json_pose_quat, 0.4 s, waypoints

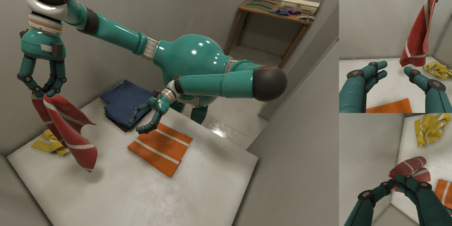R 642 -223 1212, 55 -7 -83, -83 -3 -55, 0, tips 0 -8 146, 12 7 146, -12 8 146. L 524 -40 1031, 90 -35 -27, -36 -93 0, 36, tips 0 27 145, 12 -26 146, -12 -26 147. Base. Camera 778 203 1490, -59 -26 -76, -43 90 2
{"right": {"position": [0.642, -0.223, 1.212], "rotation": [0.176, -0.679, 0.674, -0.232], "gripper": 0.000, "thumb": [0.000, -0.008, 0.146], "index": [0.012, 0.007, 0.146], "middle": [-0.012, 0.008, 0.146]}, "left": {"position": [0.524, -0.040, 1.031], "rotation": [0.111, 0.783, -0.146, 0.595], "gripper": 0.036, "thumb": [0.000, 0.027, 0.145], "index": [0.012, -0.026, 0.146], "middle": [-0.012, -0.026, 0.147]}, "base": [0.000, 0.000, 0.000]}

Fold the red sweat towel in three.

{"right": {"rotation": [0.171, -0.683, 0.674, -0.225], "thumb": [0.000, 0.021, 0.127], "index": [0.012, -0.014, 0.135], "middle": [-0.012, -0.013, 0.136]}, "left": {"rotation": [0.111, 0.785, -0.144, 0.592], "gripper": 0.035}}
